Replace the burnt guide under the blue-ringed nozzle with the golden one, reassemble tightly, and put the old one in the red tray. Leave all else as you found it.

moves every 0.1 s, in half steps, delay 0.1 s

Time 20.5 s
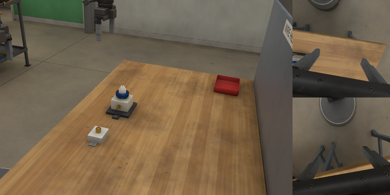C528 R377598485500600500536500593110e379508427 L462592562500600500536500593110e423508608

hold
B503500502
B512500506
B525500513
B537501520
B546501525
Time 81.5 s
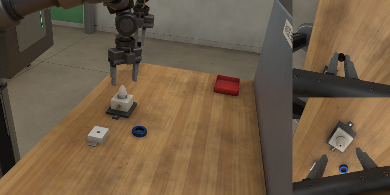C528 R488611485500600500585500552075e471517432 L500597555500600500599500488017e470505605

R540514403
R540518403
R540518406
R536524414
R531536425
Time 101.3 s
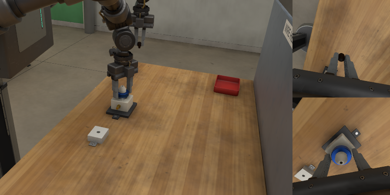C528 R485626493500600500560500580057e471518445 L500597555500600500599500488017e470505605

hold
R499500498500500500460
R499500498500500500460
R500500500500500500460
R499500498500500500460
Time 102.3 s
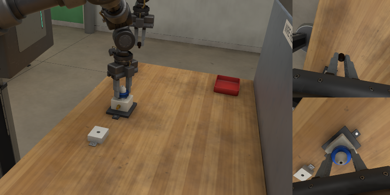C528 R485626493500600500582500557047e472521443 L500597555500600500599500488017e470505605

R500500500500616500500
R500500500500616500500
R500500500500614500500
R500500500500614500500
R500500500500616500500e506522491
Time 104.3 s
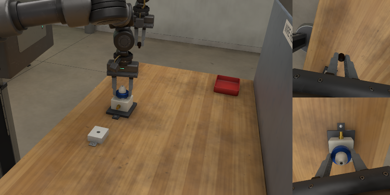C528 R485626493500600500404500528047e476534438 L500597555500600500599500488017e470505605

R499500498500570500500
R499500498500528500500
R499500498500506500500
hold
hold
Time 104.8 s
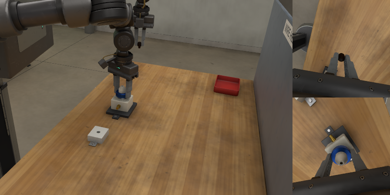C528 R485626493500600500423500564047e476533438 L500597555500600500599500488017e470505605

R499500498500500500510
hold
hold
hold
R500500500500474500500
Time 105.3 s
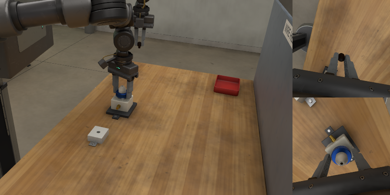C528 R485626493500600500423500564057e476533438 L500597555500600500599500488017e470505605

R500500500500432500500e496480508
R500500500500400500500
R500498500500388500500
R497498500500384500500e493474510
R500500500500384500500
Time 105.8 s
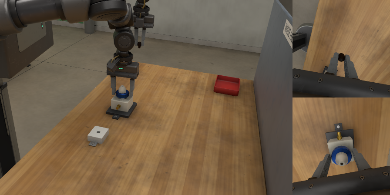C528 R485626493500600500400500501057e474528440 L500597555500600500599500488017e470505605

R500500500500384500500
R500498500500386500500e491470514
R500498500500386500500
R500500500500386500500
R500500500500386500500
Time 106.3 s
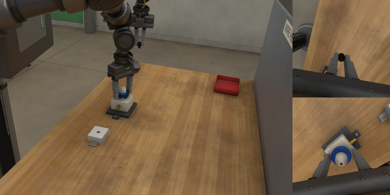C528 R485626493500600500446500416057e472522444 L500597555500600500599500488017e470505605

R500500500500384500500e489474516
R499500498500386500500
R499500498500384500500e497492502
R498498501501384502500e502502496
R500500500501384502500e502504496
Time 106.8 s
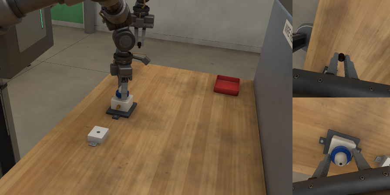C528 R485626493500600500542500409057e471518446 L500597555500600500599500488017e470505605

R502500499500386500500e500500497
R500500500500386500500e500500497
R498500501500384500500
R497500500500384500500e500500497
R499500498500384500500
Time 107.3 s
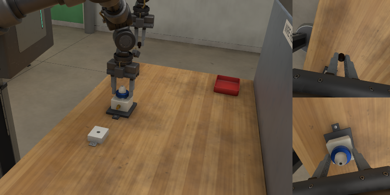C528 R485627493500600500599500488057e471518446 L500597555500600500599500488017e470505605

R500500500500386500500e502504493
R500500500500386500500
R500500500501386502500e500500497
R500498500500408500500e502502496
R500498500500452500500
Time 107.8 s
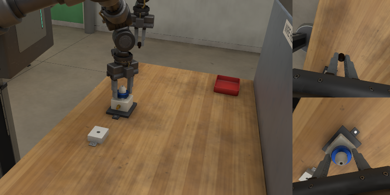C528 R485627493500600500565500576057e471518446 L500597555500600500599500488017e470505605

R500500500500486500500
L500500500
R499500498500500500460
R499500498500500500460
R500500500500500500460
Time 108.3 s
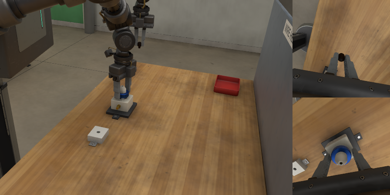C528 R485626493500600500555500584051e471518445 L500597555500600500599500488017e470505605

R499500498500500500460
R499500498500500500490
R499500498500500500490
R499500498500524500490
R499500498500566500500
R499500498500598500500
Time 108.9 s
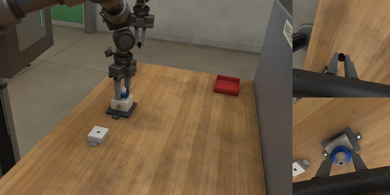C528 R485626493500600500564500577048e472520444 L500597555500600500599500488017e470505605

R499500498500610500500
R499500498500612500500
R500500500500614500500
R500500500500612500500e506520491
R500500500500612500500
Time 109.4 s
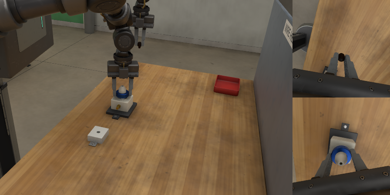C528 R485627493500600500600500492048e474526441 L500597555500600500599500488017e470505605

R500500500500612500500
R500500500500612500500
R500500500500612500500
R500500500500612500500
R500500500500612500500e504520492
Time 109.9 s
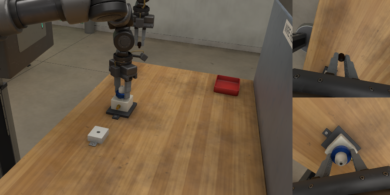C528 R485627493500600500549500413048e476533438 L500597555500600500599500488017e470505605

R500500500500614500500e500502497
R502500499500612500500e500498500
R500500497500612500500
R500500497500612500500e499494498
R500500497500612500500
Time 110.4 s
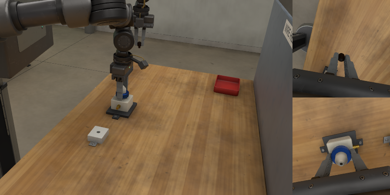C528 R485627493500600500454500411048e476534438 L500597555500600500599500488017e470505605

R500500497500612500500e500500500
R500500497500612500500e500498500
R500500497500612500500
R500500497500612500500e498496501
R500500497500608500500e498494504
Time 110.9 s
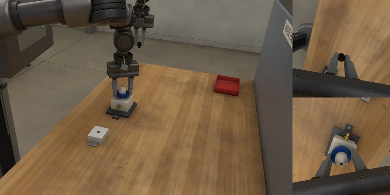C528 R485627493500600500401500489048e476534438 L500597555500600500599500488017e470505605

R499500498500598500500
R500500500500584500500e501504502
R500500500500570500500e498488507
R500500500500552500490
R500500500500528500490
